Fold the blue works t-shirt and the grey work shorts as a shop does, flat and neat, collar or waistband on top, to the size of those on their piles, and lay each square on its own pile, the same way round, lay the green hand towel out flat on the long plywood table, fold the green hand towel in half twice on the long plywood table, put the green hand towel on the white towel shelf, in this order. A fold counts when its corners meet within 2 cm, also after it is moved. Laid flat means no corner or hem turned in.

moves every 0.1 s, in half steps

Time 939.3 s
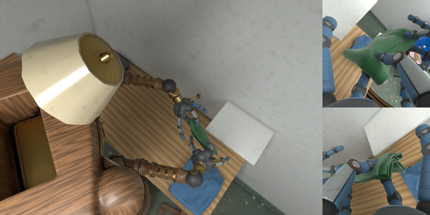C561 R582798353545553572472585455006t500487680i615500677m501513680r385500677e455793326 L565798391560562448546421460006t500514680i615500677m500488681r384500677e426777460

L503500499
R499500497
hold
hold
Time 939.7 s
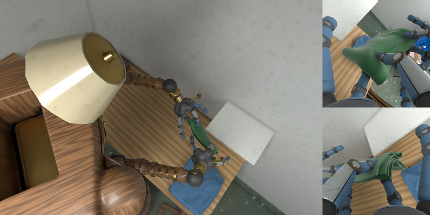C561 R583798354545553572472585455006t500487680i615500677m501513680r385500677e455793326 L565798391559562448547421460006t500514680i615500677m500488681r384500677e427777460

Rt500517491m499477486
Rt500517490m499476485
Rt500514492m499481489
Rt500510495m499486493
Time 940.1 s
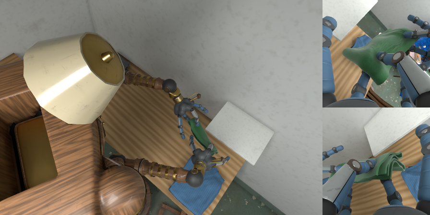C561 R583798354545553572472585455006t500487680i615500677m501513681r385500677e455793326 L565798391560562448547421460006t500514680i615500677m500488681r384500677e427777460

hold
hold
Rt500511494
hold
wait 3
